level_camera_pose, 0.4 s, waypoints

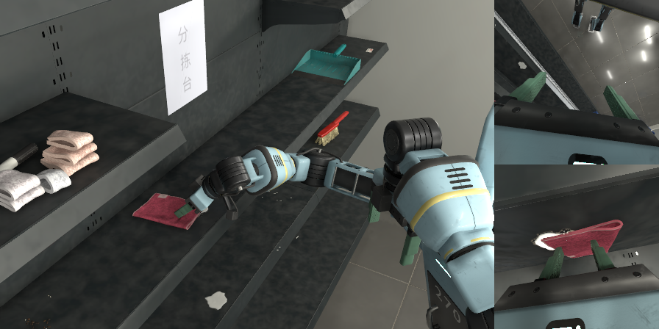R -160 811 1016, -63 72 29, -42 -1 -91, 52. L 270 602 670, 0 100 0, 27 0 -96, 110. Camera 1949, 0 55 83, 100 -1 0
R460703504437572529458499409052 L567650417500600500527500404110

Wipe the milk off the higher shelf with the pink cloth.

R470704515440573532452499412052 L567650418
